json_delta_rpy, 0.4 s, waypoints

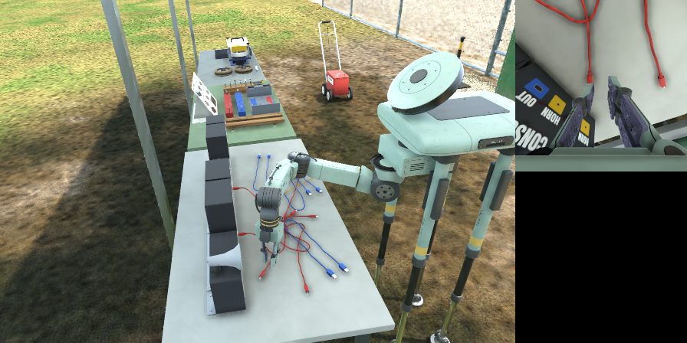R 737 223 899, 7 13 -99, -85 53 1, 23. Base. Camera 821 1087 1808, -7 -85 -53, -99 12 -7

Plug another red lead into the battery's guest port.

{"arm": {"position": {"x": 20.1, "y": -13.6, "z": -33.5}, "rotation": {"roll": -0.1, "pitch": -0.5, "yaw": -2.0}}, "base": {"forward": 0.2, "left": 0.0, "turn_left": 0.0}}
